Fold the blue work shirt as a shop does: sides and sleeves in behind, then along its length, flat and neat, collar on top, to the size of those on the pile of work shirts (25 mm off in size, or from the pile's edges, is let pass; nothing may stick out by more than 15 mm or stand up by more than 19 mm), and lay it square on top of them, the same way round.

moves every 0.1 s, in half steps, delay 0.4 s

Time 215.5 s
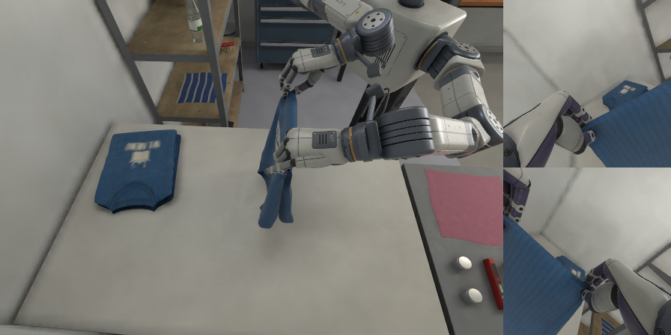C558 R522615373462593498408462495000t517546621i524562627m504555625r488549622l472551609e538588455 L515613320463592515592538493002t516471623i521453625m502453625r488454621l472413610e621615339

hold
hold
hold
hold
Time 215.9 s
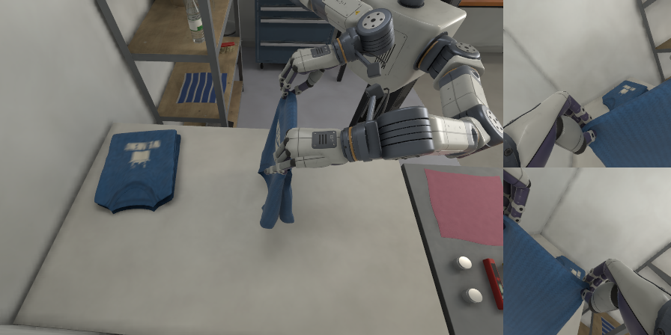C558 R522615373462593498408462495000t517546621i524562627m504555625r488549622l472551609e538588455 L515613320463592515592538493002t516471623i521453625m502454625r488454621l472413610e621615339

B502498502
B508494509
B517487519
B525479528
B532473537
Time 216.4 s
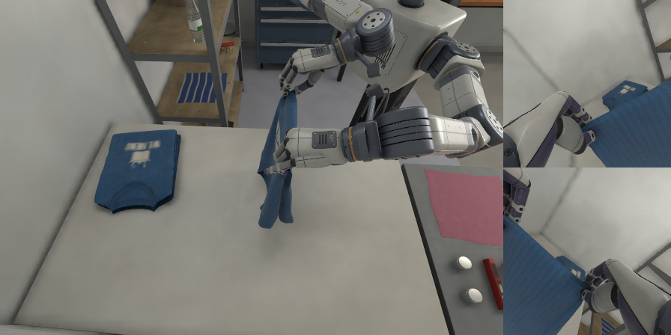C558 R522615373462593498408462495000t517546621i524562627m504555625r488549622l472551609e538588455 L515613320463592515592538493002t516471623i521453625m502453625r488454621l472413610e621615339

L494502501500500498500 B539467544
L498500500 B542461549
B544455554
B544453556
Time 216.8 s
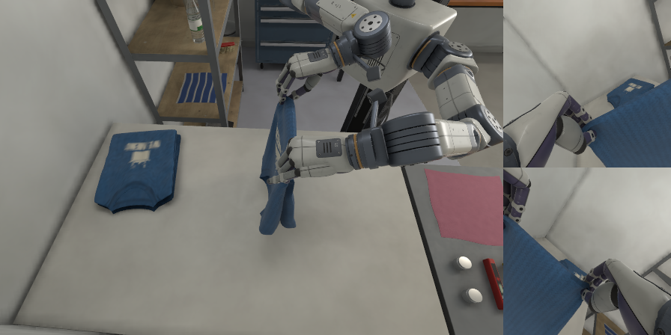C558 R518615366462592495408462487000t518546621i524562627m504555625r488549622l472551609e527588448 L515613312462592511592538501002t515471623i521453625m502453625r488454621l472413610e619615340

B543451557
R500500500 B539449556
B536449554
B530454548
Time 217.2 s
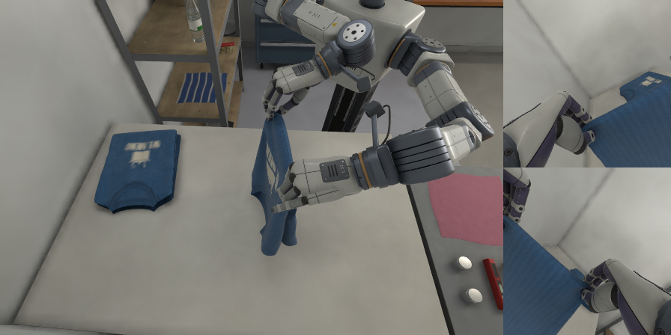C558 R510615352464593489412462473000t518546621i524562627m504554625r488549622l472551609e506588435 L516613299461592505591538516002t515471623i521453625m502453625r488454621l472413610e614615343

Rt502528483i496470487 B525458543
B519466535
B514473528
B508482518
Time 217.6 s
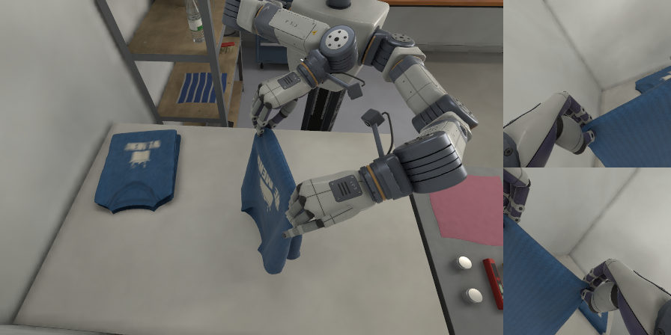C558 R505615343466593484416462460000t518546621i524562627m504554625r488549622l472551609e491588425 L518613291461592500588538529002t515470623i521453625m502453625r488454621l472413610e610615348

B504491508
Rm501490495
hold
hold
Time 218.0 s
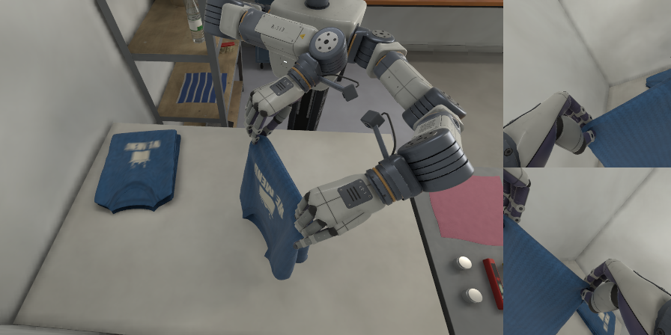C558 R502615338468593481421462452000t518546621i521563627m504554625r488549622l472551609e478588417 L521614287461592496585537538002t514470623i521453625m502453626r488454621l472413610e606615354

Ri498469487l500499500
hold
hold
Rt502529483m501490495
